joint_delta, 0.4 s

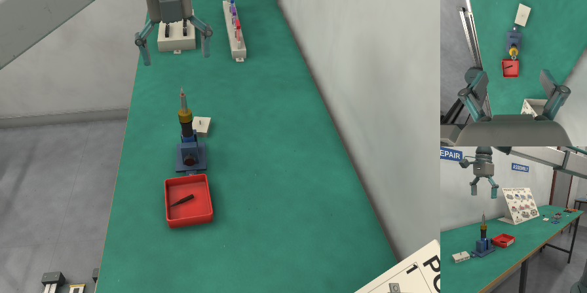R joints 37 99 223 222 0 -99 137, 767 -534 260, 0 0 -100, 11 -99 0, 96. Torso joints 659. Camera 149 -584 604, 73 -2 -68, -7 -100 -5

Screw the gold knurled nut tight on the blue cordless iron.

done
